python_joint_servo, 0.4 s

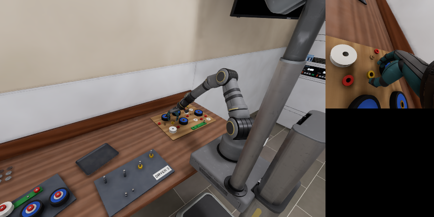R joints 29 43 22 101 42 24 -96, 537 7 876, 0 -1 -100, 72 70 0, 46, tips 13 10 104, 18 69 106, 4 68 106. Torso joints 586. Base. Camera -183 633 1540, 69 -51 -51, -58 -81 3
arm.servo_j([0.500, 0.746, 0.385, 1.755, 0.740, 0.424, -1.676])
arm.gripper.move(0.046)
arm.move_thumb(0.013, 0.010, 0.104)
arm.move_index(0.018, 0.069, 0.106)
arm.move_middle(0.004, 0.068, 0.106)
torso.move(0.586)
base.move(0.000, 0.000, 0.000)

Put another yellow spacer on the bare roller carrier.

arm.servo_j([0.514, 0.812, 0.393, 1.724, 0.739, 0.402, -1.712])
arm.gripper.move(0.045)
